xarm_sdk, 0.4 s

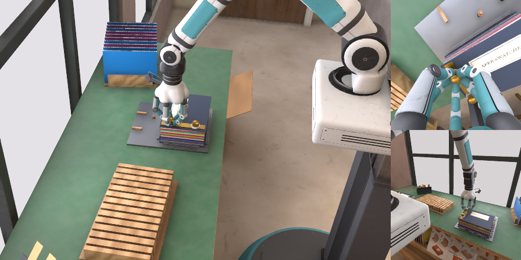R 584 -23 96, -1 0 -100, -99 -15 1, 17, tips 0 -17 145, 16 -5 145, 10 13 145, -10 13 146, -16 -6 146. Base. Camera 323 1270 1076, 11 -78 -61, -98 -18 6
arm.set_servo_cartesian([584.2, -22.7, 96.0, 179.5, -0.1, -81.4])
arm.set_gripper_position(90)
arm.move_thumb(0.0, -16.7, 145.4)
arm.move_index(15.7, -5.5, 145.2)
arm.move_middle(9.6, 13.3, 145.4)
arm.move_ring(-9.9, 12.6, 145.8)
arm.move_little(-15.9, -5.8, 145.5)
base.move(0.0, 0.0, 0.0)

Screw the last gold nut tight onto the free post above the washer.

arm.set_servo_cartesian([584.5, -22.8, 97.4, 179.9, -0.1, -74.6])
arm.set_gripper_position(99)
arm.move_thumb(0.0, -17.9, 145.5)
arm.move_index(16.6, -6.0, 145.5)
arm.move_middle(9.9, 14.4, 145.7)
arm.move_ring(-9.4, 13.1, 145.8)
arm.move_little(-17.0, -5.8, 145.6)
